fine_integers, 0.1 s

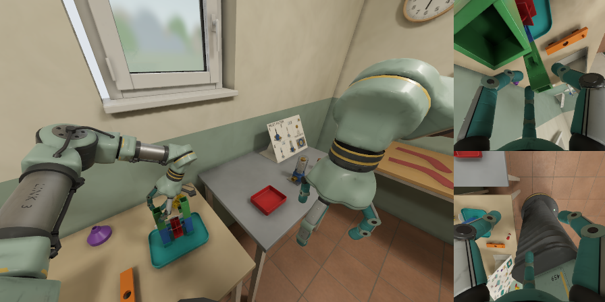R 345 -126 409, 2 0 -100, -95 -31 -2, 104, tips 0 -60 147, 52 30 146, -52 30 147. L 446 354 204, -34 41 -85, -72 -69 -5, 43, tips 0 49 146, 18 -10 146, -17 -10 146. Base. Head 12 30. Camera 115 19 687, 85 17 -50, 20 -98 0
34463,-12625,40915,-25307,18379,-169,10373,0,-5993,14655,5187,3013,14636,-5171,2979,14655,44650,35443,20422,-25780,10791,7085,4345,0,4927,14615,1776,-1015,14626,-1683,-976,14624,0,0,0,2014,5184

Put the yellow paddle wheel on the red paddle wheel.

34495,-12617,40903,-25312,18384,-171,10376,0,-6047,14664,5189,3025,14628,-5194,2981,14650,44704,35372,20776,-25776,10792,7086,4407,0,4925,14614,1833,-1033,14627,-1812,-1055,14666,11,-7,-1,2031,5184
